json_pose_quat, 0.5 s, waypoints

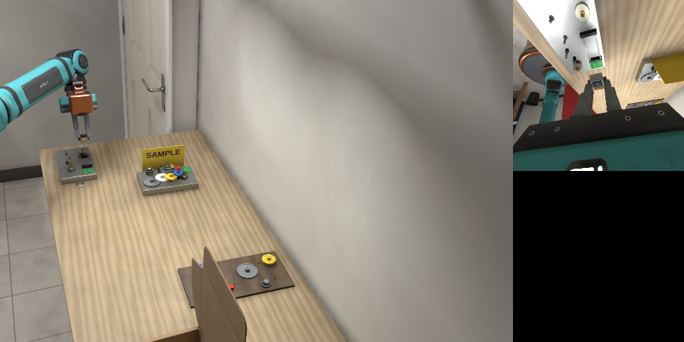R 683 334 136, -14 -48 -86, 96 -29 0, 21. Base. Camera 54 -1130 988, 59 61 -53, 75 -65 8
{"arm": {"position": [0.683, 0.334, 0.136], "rotation": [0.156, 0.775, 0.575, -0.208], "gripper": 0.021}, "base": [0.000, 0.000, 0.000]}

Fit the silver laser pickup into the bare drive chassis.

{"arm": {"position": [0.683, 0.334, 0.131], "rotation": [0.154, 0.775, 0.576, -0.208], "gripper": 0.000}}
